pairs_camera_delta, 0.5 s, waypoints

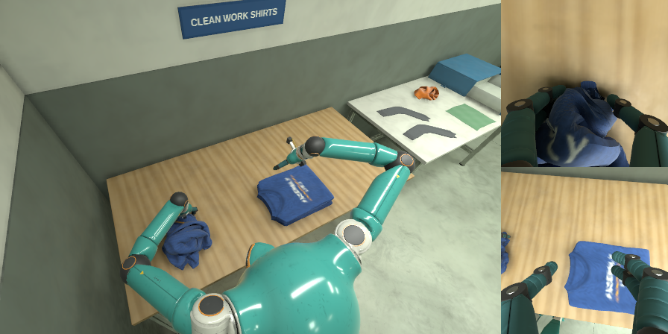R 151 -18 1063, -35 24 91, 79 -45 42, 80, tips 0 -49 146, 12 48 147, -12 48 147. L -329 251 1183, -14 48 87, 89 -33 32, 63, tips 0 42 145, 12 -35 147, -12 -42 146. Base. Camera 1099, 4 -64 -76

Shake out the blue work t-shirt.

R: position x=+0 y=+0 z=+0 grip=+1 thumb thumb_x=+0 thumb_y=+0 thumb_z=+0 index index_x=+0 index_y=+0 index_z=+0 middle middle_x=+0 middle_y=+0 middle_z=+0 | L: position x=+1 y=+0 z=+1 rotation rx=+0.2 ry=+0.2 rz=-0.1 grip=-16 thumb thumb_x=+0 thumb_y=-9 thumb_z=+0 index index_x=+0 index_y=+9 index_z=+0 middle middle_x=+0 middle_y=+7 middle_z=+0
